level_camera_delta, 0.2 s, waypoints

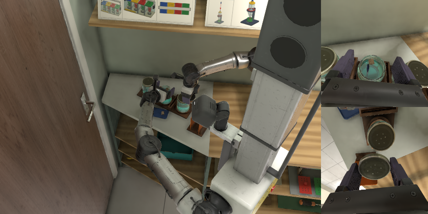R 106 1378 1123, 0 100 0, 46 0 89, 65. L -18 1423 1222, 50 34 79, 85 0 -53, 84. Base. Camera 1540, -2 79 61, 100 3 0

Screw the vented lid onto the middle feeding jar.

R483502514500500500490 L499521499515500491500 B500500500
